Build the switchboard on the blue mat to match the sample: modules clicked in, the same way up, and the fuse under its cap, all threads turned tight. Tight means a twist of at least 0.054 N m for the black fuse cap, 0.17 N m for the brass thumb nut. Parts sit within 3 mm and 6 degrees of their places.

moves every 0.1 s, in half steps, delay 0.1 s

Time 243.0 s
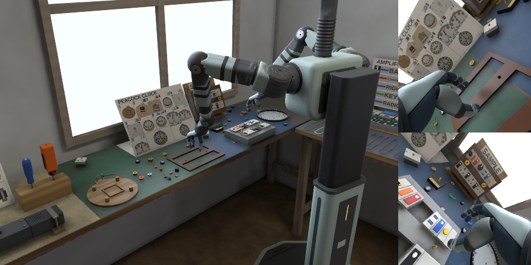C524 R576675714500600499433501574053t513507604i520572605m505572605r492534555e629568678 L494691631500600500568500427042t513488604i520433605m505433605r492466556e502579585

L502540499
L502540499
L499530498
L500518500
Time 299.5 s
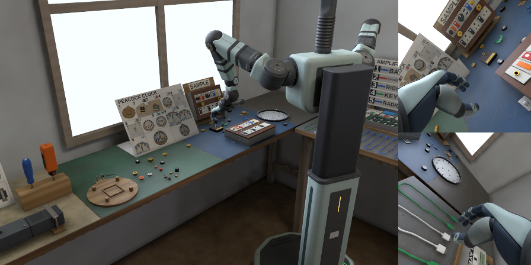C524 R693675726501600501449500586025t513521604i520558606m505558605r492534556e709562687 L518675669500600500567500426037t512486604i520436605m505436605r492466556e514564626

L378498429500500500500
L380500428
L381500426
L381500426
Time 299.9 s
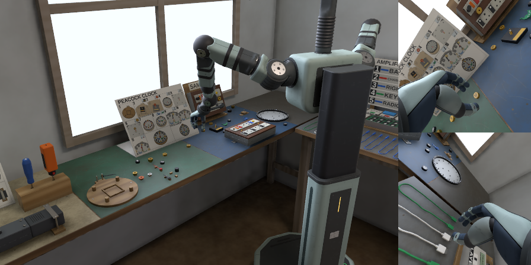C524 R693675726501600501449500586025t513521604i520558606m505558605r492534556e709562687 L492675654500600500567500426037t512486604i520436605m505436605r492466556e506565600

L381498426
L381498426
L382500428e493520466
L383510430500498500500e487540467
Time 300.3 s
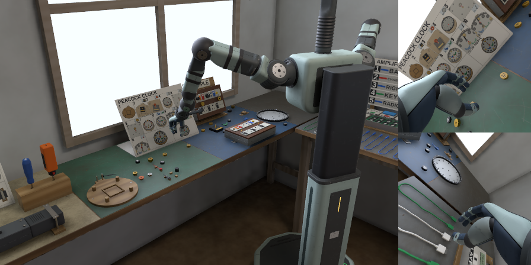C524 R693675726501600501449500586025t513521604i520558606m505558605r492534556e709562687 L467675639500600500567500426037t512486604i520436605m505436605r492466556e505567591

L391520434e485554471
L408540444e482578471
L426558456
L447558466
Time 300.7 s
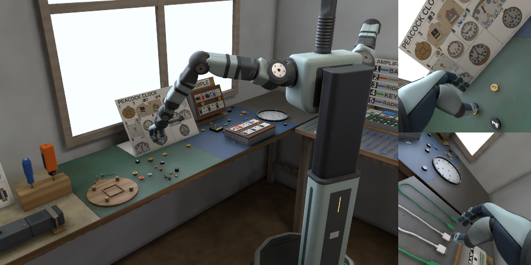C524 R693675726501600501449500586025t513521604i520558606m505558605r492534556e709562687 L446684627501600500567499426037t512486604i520436605m505436605r492466556e502583584

L465542473
L479524483
L493508493
hold
